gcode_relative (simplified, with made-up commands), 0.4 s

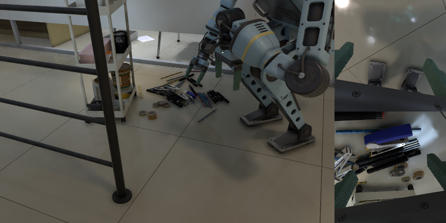R 202 -488 110, 53 11 -84, -13 99 5, 110. L 336 99 363, 0 0 -100, 0 -100 0, 110. Camera 866 964 812, -29 -82 -49, -93 35 -4

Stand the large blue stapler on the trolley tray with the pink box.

T1 G91 G1 X6.3 Y2.2 Z-25.0 A-0.1 B-0.5 C-0.4 S110.0
